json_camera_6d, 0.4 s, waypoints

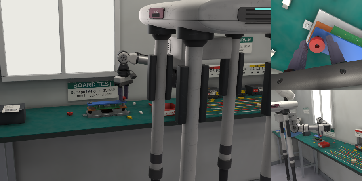R -67 37 1681, 0 97 25, -58 20 -79, 38. Base. Camera 520, 1 -97 -23
{"arm": {"position": [-0.067, 0.037, 1.681], "rotation": [0.814, 0.144, -0.563, -0.581, 0.198, -0.790], "gripper": 0.038}, "base": [0.000, 0.000, 0.000]}

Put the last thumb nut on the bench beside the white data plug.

{"arm": {"position": [-0.067, 0.037, 1.681], "rotation": [0.656, 0.185, -0.732, -0.755, 0.158, -0.637], "gripper": 0.000}, "base": [0.000, 0.000, 0.000]}
